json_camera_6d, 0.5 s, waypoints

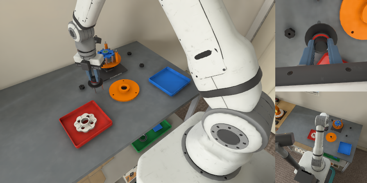R -198 -62 688, -1 70 72, 97 17 -15, 24. Base. Camera 541, 0 -70 -72
{"arm": {"position": [-0.198, -0.062, 0.688], "rotation": [0.227, -0.699, 0.679, 0.974, 0.168, -0.153], "gripper": 0.024}, "base": [0.000, 0.000, 0.000]}

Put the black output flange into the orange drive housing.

{"arm": {"position": [-0.194, -0.189, 0.593], "rotation": [0.227, -0.698, 0.680, 0.974, 0.166, -0.155], "gripper": 0.015}, "base": [0.000, 0.000, 0.000]}
